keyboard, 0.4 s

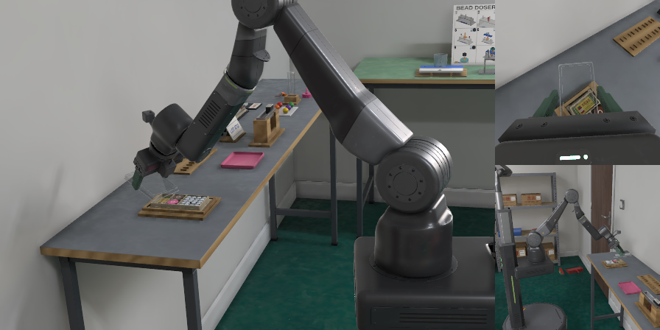R -267 544 1586, -37 74 57, 77 -10 63, 75. Base. Camera 622, -2 31 95, 100 5 0

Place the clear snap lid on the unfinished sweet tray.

> d28 f1 s5 k4 q14 l1 x2
